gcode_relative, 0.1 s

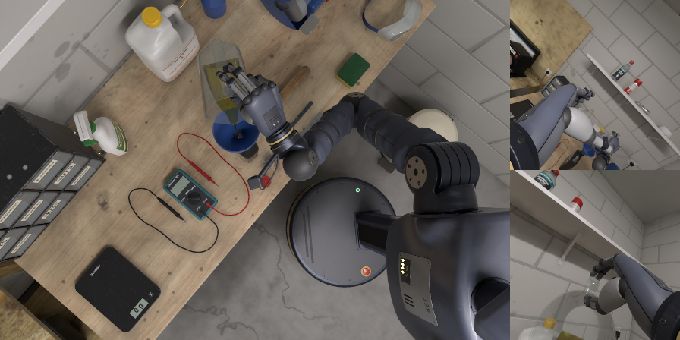R 465 -436 454, 61 -73 -31, 5 -35 93, 39, tips 16 19 124, 24 73 125, 6 74 125, -10 43 55, -22 42 51. L 360 52 689, 6 -99 -8, -100 -6 -7, 96, tips 15 12 123, 21 -106 124, 4 -106 125, -13 -107 122, -28 -104 102. Camera 436 -205 1198, -2 -7 -100, -100 8 1

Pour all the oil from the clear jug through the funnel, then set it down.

T1 G91 G1 X0.0 Y0.5 Z0.1 A-0.2 B-0.2 C0.0 S24.6
